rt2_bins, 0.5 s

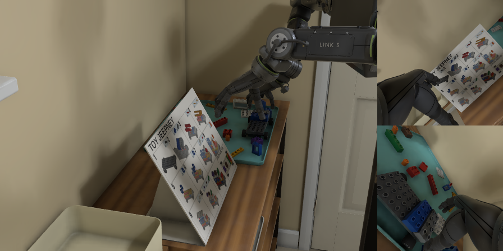R 255 -400 859, -10 -25 -96, 93 -36 0, 72, tips 13 -3 104, 20 82 105, 5 81 106, -8 35 55, -18 34 49. L 483 258 1118, 0 0 -100, -91 42 0, 81, tips 13 10 103, 18 -89 104, 3 -90 105, -11 -90 102, -24 -88 86. Base. Camera 721 1302 1570, -10 -91 -41, -99 11 -1

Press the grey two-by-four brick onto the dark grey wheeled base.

0 129 129 129 168 111 126 30 128 128 128 128 128 128 128 128 128 128 127 129 129 128 129 128 128 128 128 128 128 0 128 128 128 128 128 128 128 128 128 128 128 128 128 128 128 128 128 128
